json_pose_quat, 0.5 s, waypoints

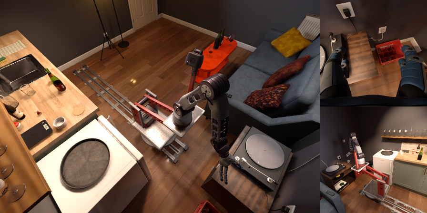R 820 -140 291, 70 -18 -69, -26 -97 -1, 126, tips 18 -74 147, 18 74 147, -18 74 147, -18 -74 147. Base. Camera 641 -580 1342, -42 41 -81, 73 68 -4
{"arm": {"position": [0.820, -0.140, 0.291], "rotation": [0.049, 0.910, -0.121, 0.393], "gripper": 0.126, "thumb": [0.018, -0.074, 0.147], "index": [0.018, 0.074, 0.147], "middle": [-0.018, 0.074, 0.147], "ring": [-0.018, -0.074, 0.147]}, "base": [0.000, 0.000, 0.000]}

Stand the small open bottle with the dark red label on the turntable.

{"arm": {"position": [0.755, -0.235, 0.354], "rotation": [0.094, 0.888, -0.219, 0.393]}}
